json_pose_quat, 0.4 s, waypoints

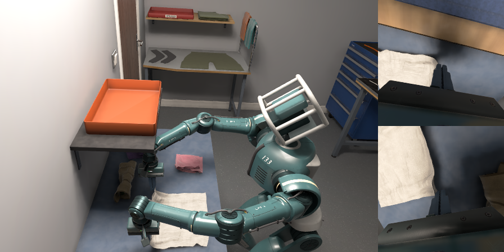R 588 -7 69, -8 16 -98, 100 0 -8, 2. L 587 263 69, -8 -8 -99, 100 0 -8, 2. Base. Camera 492 892 1028, -5 -83 -56, -100 2 6
{"right": {"position": [0.588, -0.007, 0.069], "rotation": [0.085, -0.705, -0.703, -0.027], "gripper": 0.002}, "left": {"position": [0.587, 0.263, 0.069], "rotation": [0.001, -0.707, -0.705, 0.054], "gripper": 0.002}, "base": [0.000, 0.000, 0.000]}

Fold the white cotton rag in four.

{"right": {"position": [0.557, -0.010, 0.107], "rotation": [0.046, -0.712, -0.699, -0.055], "gripper": 0.000}, "left": {"position": [0.560, 0.257, 0.107], "rotation": [-0.032, -0.710, -0.703, 0.020], "gripper": 0.000}}
